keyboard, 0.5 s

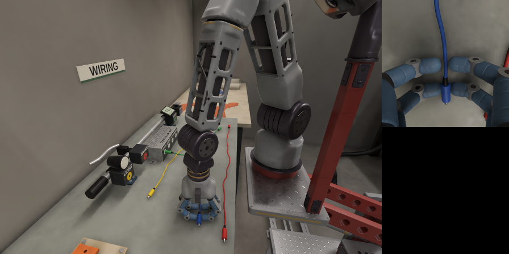R 10 472 391, 1 100 0, 100 -1 -8, 8, tips 18 -12 131, 18 12 131, -18 13 131, -18 -13 131. Base. Camera 469, -1 42 91, 100 3 0

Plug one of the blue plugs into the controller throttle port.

> x8 thumb 0 6 -1 index 0 -7 -1 middle 0 3 0 ring 0 -4 -1
